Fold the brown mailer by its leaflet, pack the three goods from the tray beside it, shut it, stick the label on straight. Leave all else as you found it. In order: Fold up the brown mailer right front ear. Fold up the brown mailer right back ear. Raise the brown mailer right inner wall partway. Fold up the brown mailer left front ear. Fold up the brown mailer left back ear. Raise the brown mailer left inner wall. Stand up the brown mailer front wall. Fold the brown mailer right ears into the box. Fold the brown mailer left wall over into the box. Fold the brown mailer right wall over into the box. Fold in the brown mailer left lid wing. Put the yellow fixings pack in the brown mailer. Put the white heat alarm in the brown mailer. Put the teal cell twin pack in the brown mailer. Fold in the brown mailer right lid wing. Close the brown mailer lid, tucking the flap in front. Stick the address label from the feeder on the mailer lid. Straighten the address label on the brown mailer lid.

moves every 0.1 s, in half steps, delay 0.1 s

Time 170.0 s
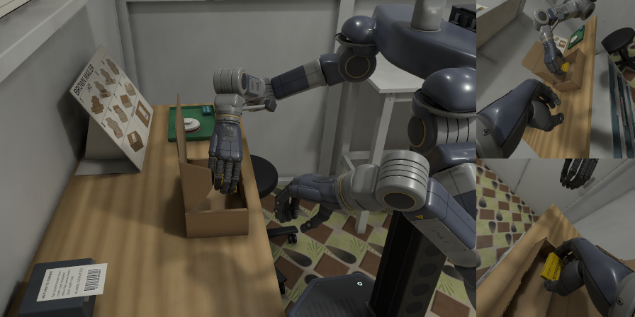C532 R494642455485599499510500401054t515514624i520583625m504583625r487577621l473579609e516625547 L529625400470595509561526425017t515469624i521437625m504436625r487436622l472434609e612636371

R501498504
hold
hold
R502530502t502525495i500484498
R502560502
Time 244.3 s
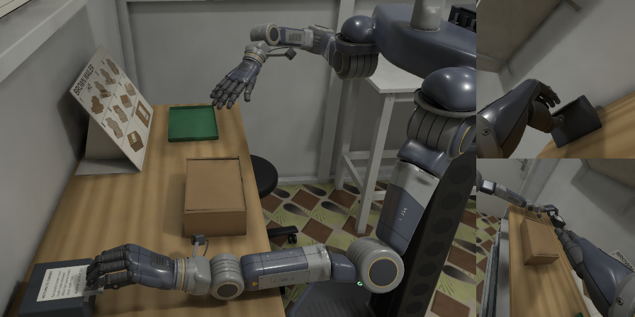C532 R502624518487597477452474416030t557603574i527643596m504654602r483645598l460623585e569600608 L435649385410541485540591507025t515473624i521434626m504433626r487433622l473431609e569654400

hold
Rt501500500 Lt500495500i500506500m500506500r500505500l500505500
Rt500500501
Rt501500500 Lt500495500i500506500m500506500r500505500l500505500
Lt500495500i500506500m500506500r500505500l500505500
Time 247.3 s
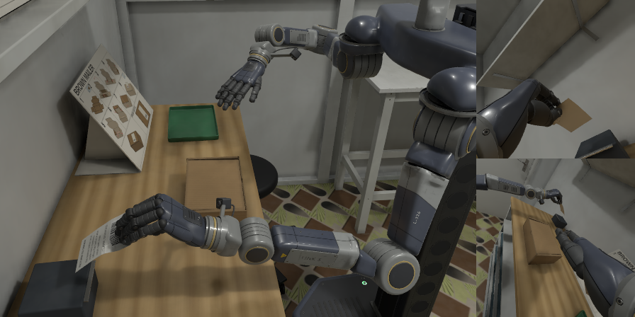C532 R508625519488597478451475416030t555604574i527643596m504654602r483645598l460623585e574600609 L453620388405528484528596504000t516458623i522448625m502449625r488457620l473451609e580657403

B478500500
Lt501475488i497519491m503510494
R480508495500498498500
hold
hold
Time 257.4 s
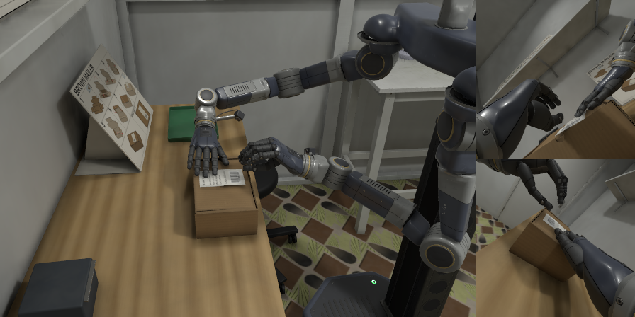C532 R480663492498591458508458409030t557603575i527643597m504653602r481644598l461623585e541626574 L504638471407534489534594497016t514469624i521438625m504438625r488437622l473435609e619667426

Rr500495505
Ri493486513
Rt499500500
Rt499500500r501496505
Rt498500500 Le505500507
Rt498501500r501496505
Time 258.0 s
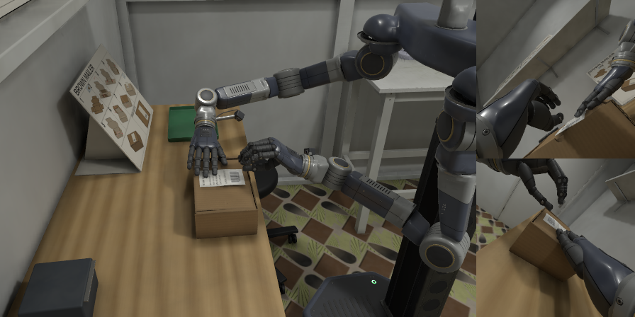C532 R480663492498591458508459409029t553604574i527643597m504654601r482645598l461623585e541626574 L504639471407534489534594497016t514469624i521438625m504438625r488437622l473435609e619667426

Rr501496504
Rt500500501r501495505
Rr501495504 Le505502509
Rt501499500r501496504
Rt502499500m495486513
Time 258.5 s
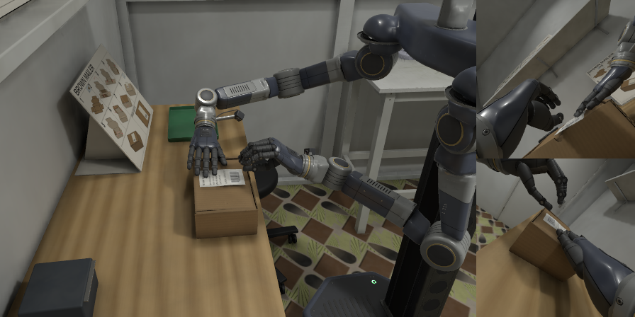C532 R480663492498591458508459409029t552605575i527644597m504654601r482644598l461623585e541626574 L504639471407534489535594497016t514469624i521438625m504438625r488437622l473435609e620668428

Rt501499500r501496505
Rm495485514r501496504
Ri492485513 Le505498507
Rt502500500
Rt501500500r501496504
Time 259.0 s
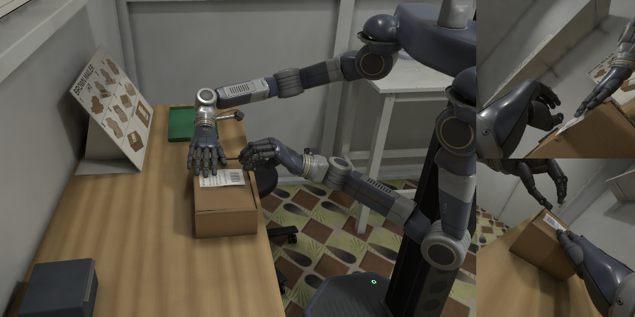C532 R480663492498591458508459409029t553604574i527643597m504654602r482644598l461623585e541626574 L504638471407534489534594497016t514469624i521438625m504438625r488437622l473435609e621668429

Rt499501500r501496505
Rt496501500i493486513r501497504
Rt497501500r501496505 Le505500507
Rt499500500r501496504
hold
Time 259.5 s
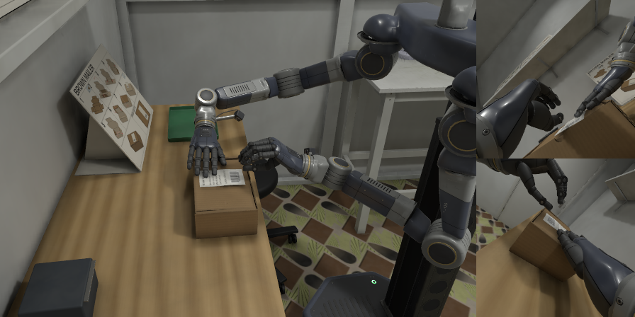C532 R480663492498591458508459409028t551605574i527643597m504654601r482645598l461623585e541626574 L504639471407534489534594497016t514469624i521438625m504438625r488437622l473435609e621667429

hold
Rr501497504
Rm496485514 Le505500509
hold
Rm496484514
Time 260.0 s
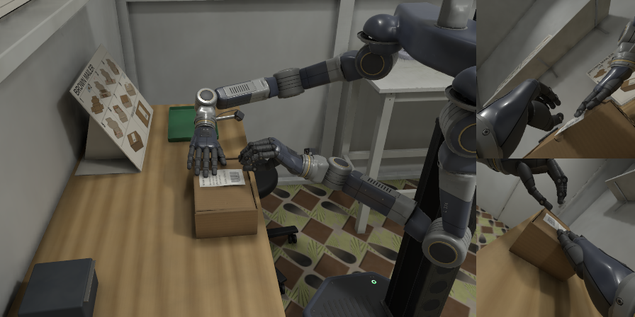C532 R480663492498591458508459409028t551605574i527643597m504654601r482645598l461623585e541626574 L504639471407534489534594497016t514469624i521438625m504438625r488437622l473435609e622667430

Rr502496504
L496502481503508496500t501508500i500492500m500492500r500492500l500492500e532498518
L499502447501522490500e568490537
Rm495484514r501497503 L502500428502528486500i500493500e574486548
L506494438501526492500e544486550
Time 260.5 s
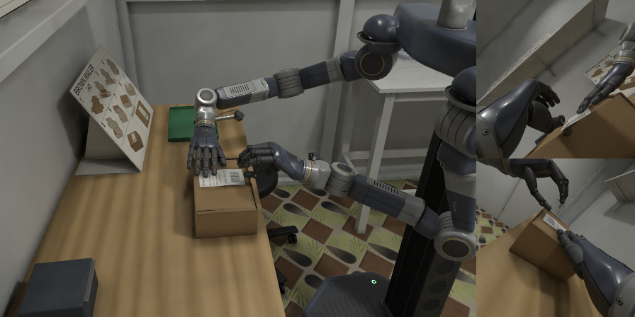C532 R479663492498591458508458409028t551605574i527643597m505653602r483644598l461623585e541626574 L505639464408539499539592493029t515475624i521431625m504431625r487430622l473428609e629667435

Rm495484515 L503496450501522494500t500501500e517490551
Rt500500499 L499502449501520490500e497496536
L498504437502526486500e476506511
Rr501497503 L502504426500532486500
L502502422500534486500
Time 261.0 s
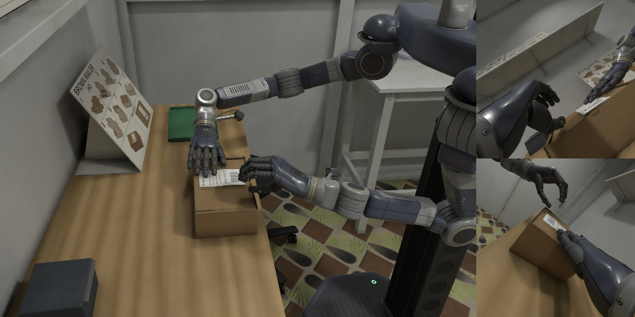C532 R480663492498591458507459409028t551605574i527643597m504654601r482645598l461623585e541626574 L507638449414547521544588484032t515477624i521430625m504430625r487429622l473427609e633665445

Rt502499500 L500502427500534486500
Rt501500501 L493504447496532485500
Rt503499501 L486506468492530485500
Rt501500501 L484506486488528484500
Rt498500500 L485506494484528486500
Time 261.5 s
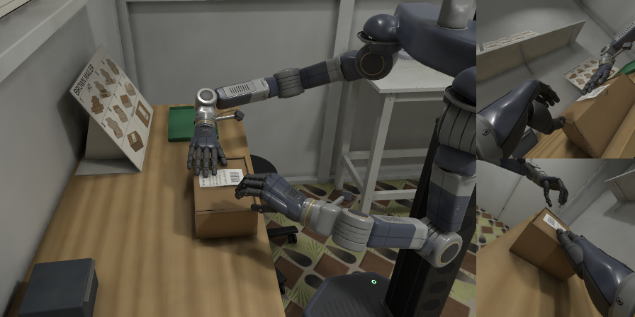C532 R479663492498591458508459409029t553605574i527643597m504654602r482644598l461623585e541626574 L507639435431559542548581467032t515477624i521430625m504430625r487429622l473427609e615668431

Rt496501500m495483515 L482506498482528485500
Rt497500500 L482506500482528485500
L479506503484528486500
Ri493486512 L479506503483528488500
Rt502500500 L479506505481528487500
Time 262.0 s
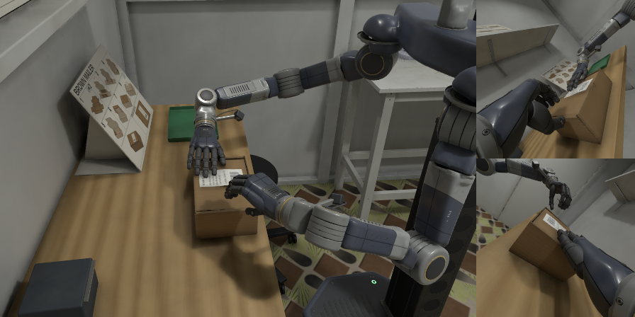C532 R479663492498591458508458409028t550605574i527643597m504653602r482644598l461623585e541626574 L503641435452574547546567441032t515477624i521430625m504430625r487429622l473427609e599663414

Rt503499500 L479508505482528485500
Rt502500500 L479508503482528485500
Rt500500501 L479506505483528488500
L481508506483526488500
Rt499500500 L483512504485522488500
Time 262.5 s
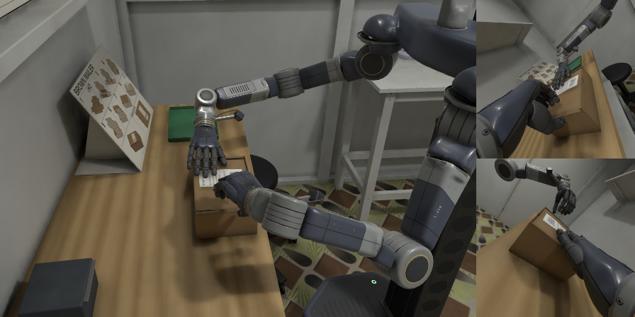C532 R479663492498591458508458409028t552605575i527643597m504653602r482644598l461623585e541626574 L499643436475587544534550420032t515477624i521430625m504430625r487429622l473427609e583653402

Rt498501500i494486513 L488518502491512493500
L494526501
Rt499500500i494487513r501498503 L498532502
Rt501500500 L498530500
Rt504499500 L498518500500500500500
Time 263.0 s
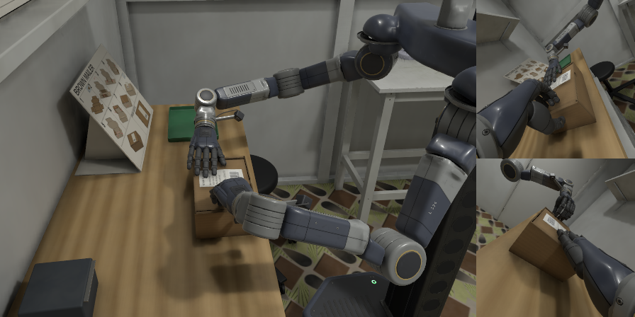C532 R479663492498591458508458409028t550605575i527643597m504653602r482645598l461623585e541626574 L498649436482590540529544415032t515477624i521430625m504429625r487429622l473427609e578649400

Ri494488511
Rr501499502
Rt502499500 Lm500502501
R493530507i494487512r501498502
R498526514519504496500r501496504 Li501501500m500503501
